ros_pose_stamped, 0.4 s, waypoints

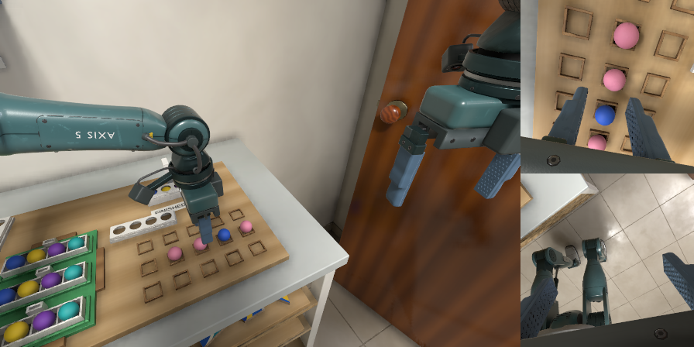R 323 -258 255, 0 0 -100, 0 -100 0, 110. L 462 61 77, -1 0 -100, 94 35 0, 41. Base. Camera 116 -11 449, 81 -10 -58, -12 -99 0
right_pose: {position: {x: 0.3233, y: -0.2584, z: 0.2555}, orientation: {x: 1.000, y: 0.000, z: 0.000, w: 0.000}}
right_gripper: {position: 0.1100}
left_pose: {position: {x: 0.4617, y: 0.0612, z: 0.0773}, orientation: {x: -0.571, y: -0.821, z: 0.000, w: 0.004}}
left_gripper: {position: 0.0407}
base: {forward: 0.0000, left: 0.0000, turn_left: 0.000}

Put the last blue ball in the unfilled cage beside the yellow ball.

right_pose: {position: {x: 0.3235, y: -0.2581, z: 0.2558}, orientation: {x: 1.000, y: 0.000, z: 0.000, w: 0.000}}
left_pose: {position: {x: 0.4819, y: 0.0241, z: 0.0657}, orientation: {x: -0.572, y: -0.821, z: 0.000, w: 0.000}}
base: {forward: 0.0000, left: 0.0001, turn_left: 0.000}
